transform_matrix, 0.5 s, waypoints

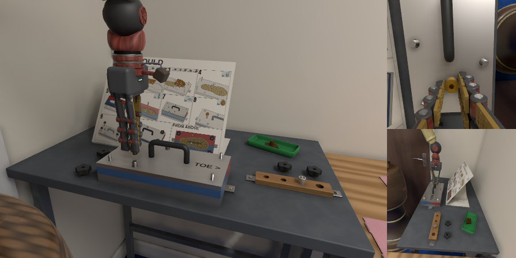R 504 -4 87, 1 0 -100, -100 7 -1, 20. Camera 17 -252 320, 92 19 -35, 21 -98 3
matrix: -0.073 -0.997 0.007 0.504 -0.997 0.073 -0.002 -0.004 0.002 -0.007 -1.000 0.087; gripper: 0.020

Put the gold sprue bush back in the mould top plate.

matrix: -0.067 -0.998 0.001 0.505 -0.998 0.067 -0.004 -0.004 0.004 -0.001 -1.000 0.083; gripper: 0.016
